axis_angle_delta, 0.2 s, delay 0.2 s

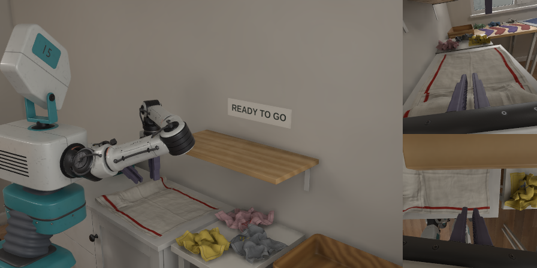R 320 -280 239, 0 -1 -100, -39 -92 0, 13. L 475 -61 121, -21 -92 -33, -97 22 0, 13. Base. Camera -827 -1206 839, 81 51 -29, 53 -85 -1

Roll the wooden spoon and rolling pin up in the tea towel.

right position: 0.0 0.0 0.0; rotation: 0.13 -0.82 0.56 0.1
left position: 0.0 0.1 -0.4; rotation: 0.96 0.10 0.26 0.2; gripper: 5.3
base: 0.0 0.0 0.0
